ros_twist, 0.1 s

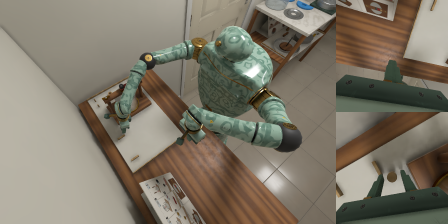R 684 -211 50, 25 -6 -96, -26 -97 0, 46. L 469 140 254, 0 1 -100, -1 -100 -1, 0. Base. Camera 710 313 1004, -28 -40 -87, -79 61 -2

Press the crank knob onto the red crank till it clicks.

right_twist: {linear: {x: 0.005, y: 0.001, z: 0.001}, angular: {x: 0.00, y: 0.01, z: -0.09}}
right_gripper: {position: 0.006}
left_twist: {linear: {x: 0.000, y: 0.000, z: 0.000}, angular: {x: 0.00, y: 0.00, z: 0.00}}
left_gripper: {position: 0.000}
cmd_vel: {linear: {x: 0.000, y: 0.000}, angular: {z: 0.00}}
